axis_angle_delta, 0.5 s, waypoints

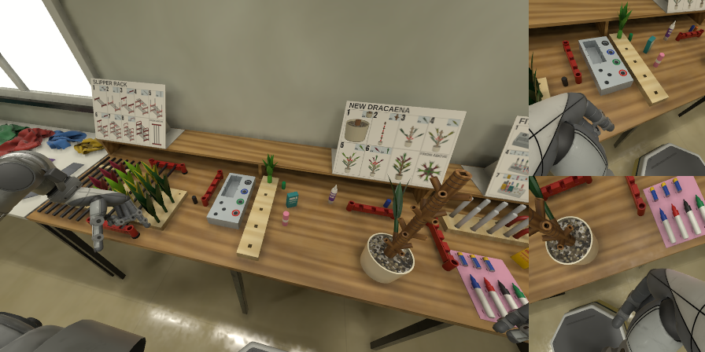R 297 -391 269, -35 75 -55, 47 -37 -80, 14, tips 15 29 134, 16 72 136, 7 47 80, -11 44 71. L 319 428 253, -49 -50 -71, -87 18 46, 71, tips 9 9 133, 16 -110 135, 6 -47 80, -11 -43 72. Base. Camera 133 18 712, 71 16 -69, 22 -98 0

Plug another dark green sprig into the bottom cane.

right position: 0.0 0.0 0.0; rotation: 0.29 0.16 0.94 0.1; gripper: 1.4; thumb: 0.0 0.0 0.0; index: 0.1 0.0 0.0; middle: 0.0 0.0 0.0; ring: 0.0 0.0 0.0
left position: 2.2 2.6 -2.7; rotation: 0.30 -0.15 0.94 10.4; gripper: 4.3; thumb: 0.4 -2.1 0.0; index: 0.0 2.0 0.1; middle: 0.0 0.0 0.0; ring: 0.0 0.0 0.0
base: 0.0 0.0 0.0
